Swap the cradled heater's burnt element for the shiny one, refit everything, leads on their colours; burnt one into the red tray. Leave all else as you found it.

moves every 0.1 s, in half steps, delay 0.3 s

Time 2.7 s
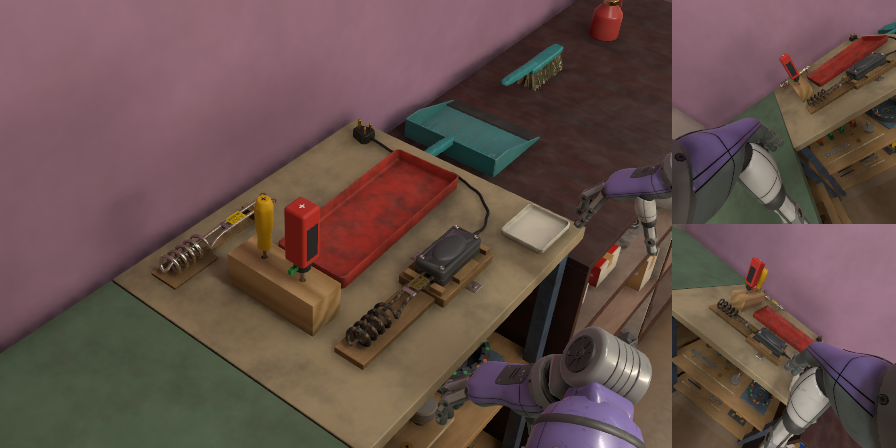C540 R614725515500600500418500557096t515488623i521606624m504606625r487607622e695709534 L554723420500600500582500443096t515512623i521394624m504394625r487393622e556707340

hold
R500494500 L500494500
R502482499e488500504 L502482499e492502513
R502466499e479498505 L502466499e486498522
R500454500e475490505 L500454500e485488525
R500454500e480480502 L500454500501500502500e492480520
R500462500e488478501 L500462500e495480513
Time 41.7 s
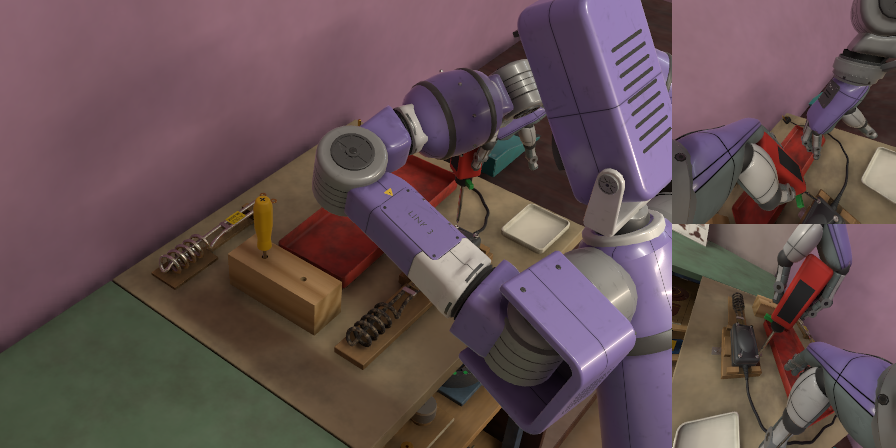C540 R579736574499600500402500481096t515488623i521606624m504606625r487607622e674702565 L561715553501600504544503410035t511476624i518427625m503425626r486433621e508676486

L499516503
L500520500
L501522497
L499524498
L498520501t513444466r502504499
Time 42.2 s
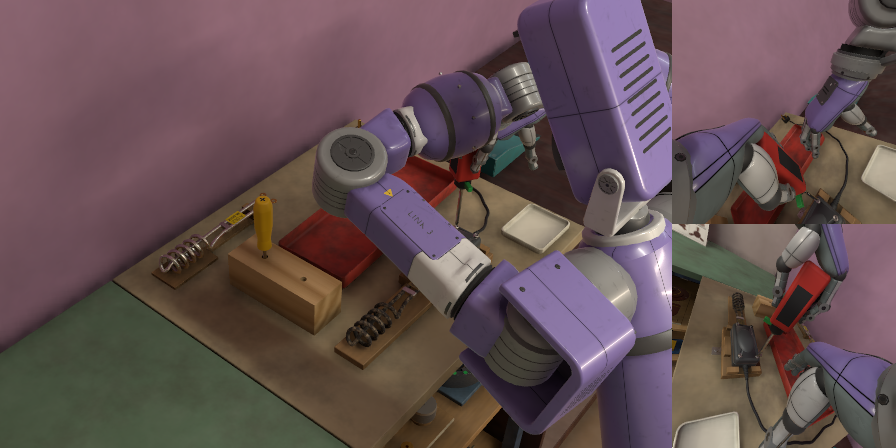C540 R579736574499600500402500481096t515488623i521606624m504606625r487607622e674702565 L560717553500600503543503410035t511476624i518427625m503425626r486433621e508677487

L498516501
L500514500
L500512500
L500512500
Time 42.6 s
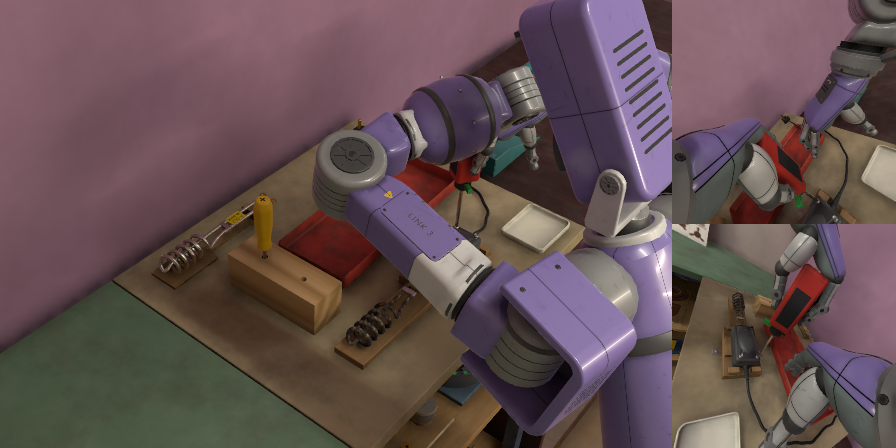C540 R580736573499600500402499481096t515488623i521606624m504606625r487607622e674702565 L561717553500600504543504410035t510476624i518427625m503425626r486433621e508677487

L500512500
L500510500
hold
L500512500
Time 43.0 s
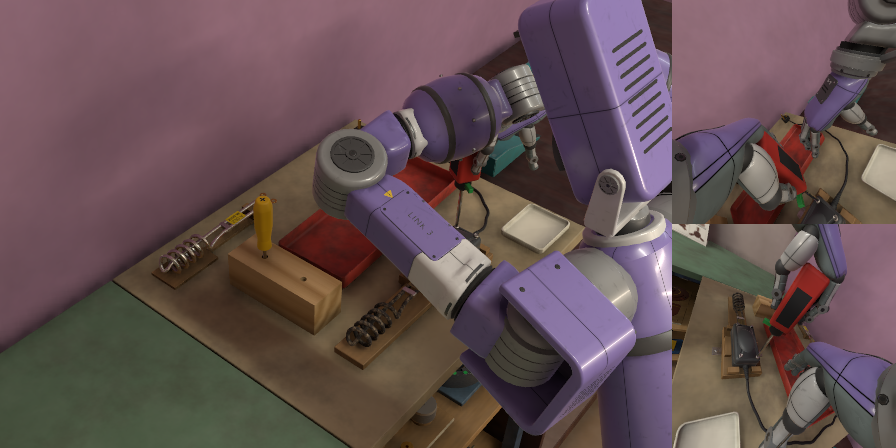C540 R580736574499600500402500481096t515488623i521606624m504606625r487607622e674702565 L560717553500600504543503410035t512477624i518427625m503425625r486434621e508677487

hold
L500512500
hold
L500512500
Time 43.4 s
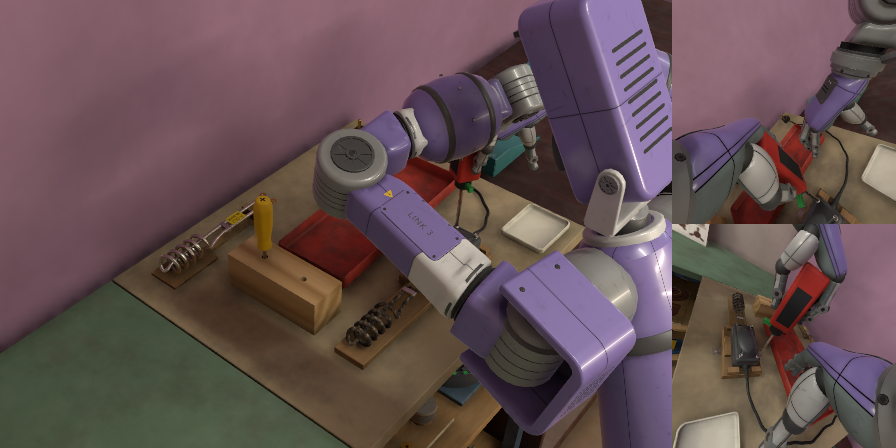C540 R580736574499600500402500481096t515488623i521606624m504606625r487607622e674702565 L560717553500600504543503410035t512477624i518427625m503425625r486434621e508677487

hold
L500510500
hold
L500512500
